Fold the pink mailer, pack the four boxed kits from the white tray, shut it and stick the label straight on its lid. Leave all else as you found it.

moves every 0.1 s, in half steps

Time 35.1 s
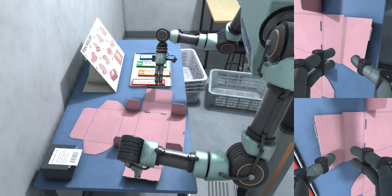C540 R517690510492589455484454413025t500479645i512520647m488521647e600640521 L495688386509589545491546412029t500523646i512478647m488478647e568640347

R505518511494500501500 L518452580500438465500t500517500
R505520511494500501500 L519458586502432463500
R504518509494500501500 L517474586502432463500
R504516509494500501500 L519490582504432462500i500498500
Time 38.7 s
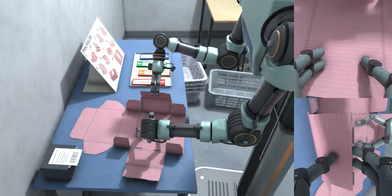C540 R511679476489582444485443419025t500479646i512521647m488521647e594645495 L504710435501581558599508487061t500540646i512461647m488461646e579645385

R503450532478500503500t500500499
R508438543475500506500 Lm500495502
R533464527489502515500t500499500 Lm500494502
R569506495510504526500t500499500
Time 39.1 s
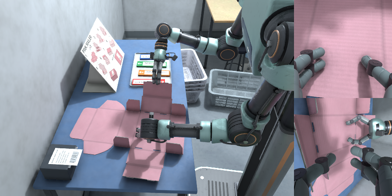C540 R514669483485574434489433427024t500479645i512521647m488521647e600644511 L504710435501581558599508487062t500541646i512461647m488462646e579645385

R591532469522506534500
R596536464524506535500
R597538466526506535500
R591536469524506535500
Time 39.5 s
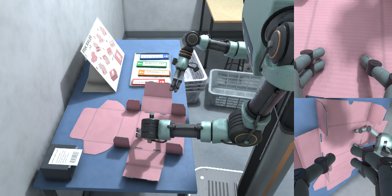C540 R534677476463577449501445416025t500478645i512521647m488520647e634642499 L504710435500581558599508488061t500540646i512461647m488461647e579646385

R584542471525506537500 Lt500498500m500494501
R572548473523506538500
R551556480521504538500
R526564488518504541500 Lt500499500
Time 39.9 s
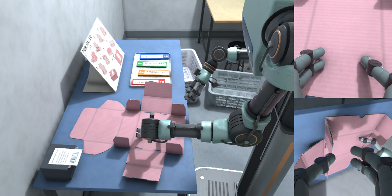C540 R550687471439570463511462408025t500478645i512521647m488520647e660626477 L504710435500581558599508488061t500539645i512461647m488460647e579645385

R509552496514504534500
R502526502
hold
Lt500499500
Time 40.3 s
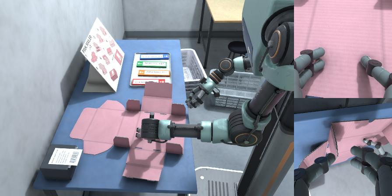C540 R551693471429562468515469406025t500478645i512521647m488520647e663623474 L504710435500581558599508488061t500539645i512461647m488461647e579645385

Lt500500501
Lt500500501
Lm500495501
R492502502
R490504502 Lt500501500
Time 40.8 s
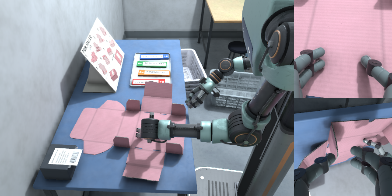C540 R551693471429562468515469406025t500478645i512521647m488520647e662623474 L504710435501581558599508487061t500539646i512461647m488461647e579645385

hold
R496502499500500500500
hold
hold
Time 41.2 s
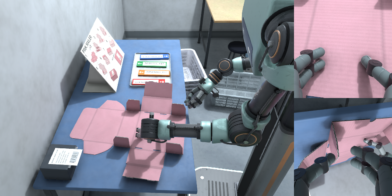C540 R550694471428562468515469406025t500478645i512521647m488520647e662624474 L504710435501581558599508488061t500540645i512461647m488461647e579645385

R484512502500500502500
R470526505501500504500
R462532506501500504500 Lm500494500
R466530506501500504500
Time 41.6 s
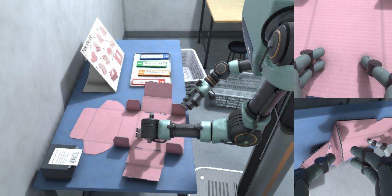C540 R545698472427561469516470406025t500478645i512521647m488520647e657628476 L504710435501581558599508488061t500540645i512461647m488461647e579645385

R478518503
Lm500494501
hold
R500500500 Lt500501500
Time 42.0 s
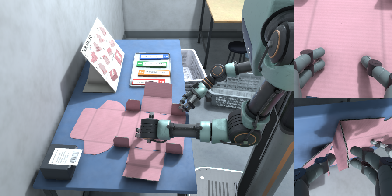C540 R543701472426560469516471406025t500478645i512521647m488520647e655630476 L504710435501581558599508487061t500540645i512461647m488461646e579645385

Rt500503500i500496500m500495500
Rt500504500i500495500m500494500
Rt500504500i500495500m500494500
Rt500504501i500495500m500494500
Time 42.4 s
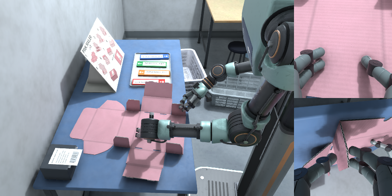C540 R543701472426560469516471406018t500482645i512517647m488516647e655630477 L504710435501581558599508487062t500540645i512461647m488461646e579645385

Rt500504501i500495500m500494500 Lt500501501m500494502
Rt500505500i500495500m500494500
Rt500506500i500495500m500494500 Lm500493502
Rt500506500i500495500m500494500
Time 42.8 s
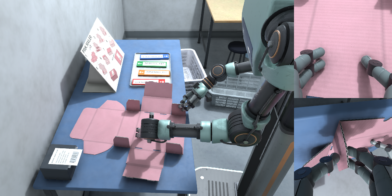C540 R543701472426560469516471406006t500487646i512511647m488509647e655630477 L504710435501581558599508487061t500540645i512461647m488461647e579645385

Rt500505500i500495500m500495500
Rt500501500i500495500
Rt500506497i500495498m500494497
Rt500518491i500487494m500486493
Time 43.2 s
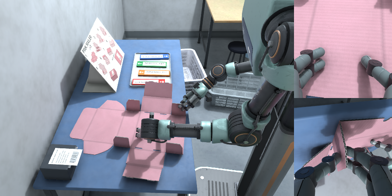C540 R543701472426560469516471406001t500489646i512508647m488506648e655630476 L504710435501581558599508488061t500540646i512461647m488461647e579645385

Rt500528483i500480489m500479488
Rt500530481i500478488m500478487
Rm500477487
Rt500528483i500478488 Lm500492501
hold
R496496499499500494500i500478487
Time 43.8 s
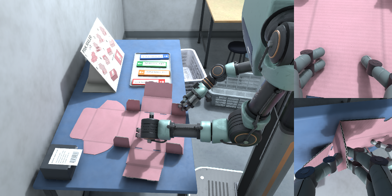C540 R543701472426560469516471406000t500492645i512507647m488505647e655630476 L504710435501581558599508488061t500540646i512461647m488461647e579645385

R491492498497500488500
R484488500496498480500
R480486501493498471500
R474484504494500464500
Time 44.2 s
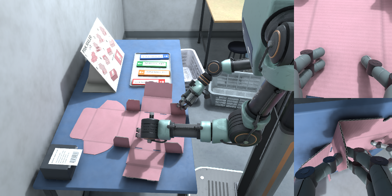C540 R541699472436569467512466407000t500492645i512507646m488505647e651632476 L504710435501581558599508487061t500540646i512461647m488461647e579645385

R470484503493500461500 Lm500492501
R466484504492500457500
R462486503490500457500
R460488503490500455500 Lt500502500
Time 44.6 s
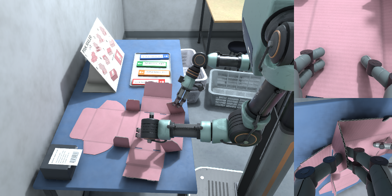C540 R536696473459583463500459409000t500492645i512507646m488505647e636641478 L504710435501581558599508488061t500539646i512461647m488461647e579645385

R460492503492500455500
R458496503492500455500t500527483m500476486
R459498501490500455500
R460502503489500453500 Lt500503501
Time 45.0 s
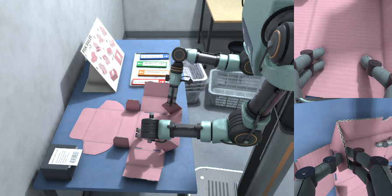C540 R529695474488590458485457411000t500492645i512507646m488506647e613646483 L504710435500581558599508488061t500539645i512461647m488460647e579645385

R460506503490500455500
R460510505489500453500
R462512504489500453500
R464514504490500457500 Lm500493501
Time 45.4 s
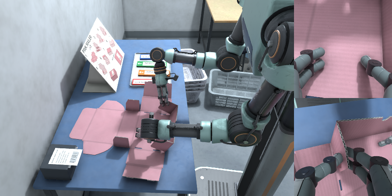C540 R522697475519586452470458414000t500492644i512507646m488506647e589644490 L504710435501581558599508488061t500539646i512461647m488460647e579645385

R468516503491500461500 Lt500504500
R472518502492500463500
R476518501492500467500 Lm500493501
R480516501493500471500
